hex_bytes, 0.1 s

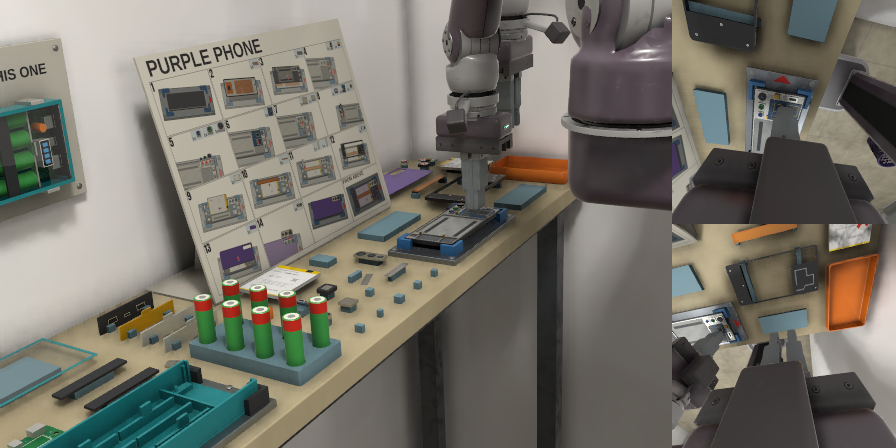R 246 267 1288, 0 100 -1, 56 0 83, 12. L 173 351 1151, 0 100 1, 84 0 -55, 0. Base. Camera 394, -2 31 95, 100 7 0

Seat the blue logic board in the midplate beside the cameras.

800800800800800800DFB80980980D800800800FFF800800800
